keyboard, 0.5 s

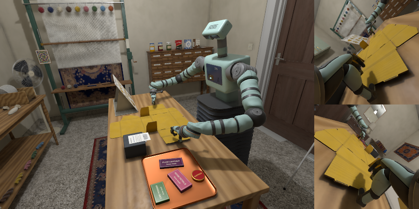R -58 553 1292, -3 94 -35, -8 -35 -93, 34, tips 11 6 92, 13 70 92, 5 36 63. L 76 555 793, -20 94 29, 53 35 -77, 34, tips 11 -6 92, 13 -70 91, 5 -37 62. Base. Camera 576, -2 39 92, 100 6 0

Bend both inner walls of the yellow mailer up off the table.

R> d6 r34 s16 k10 j1 x7 thumb 3 3 -1 L> a4 r34 w16 i8 j6 x7 thumb 2 -2 -1
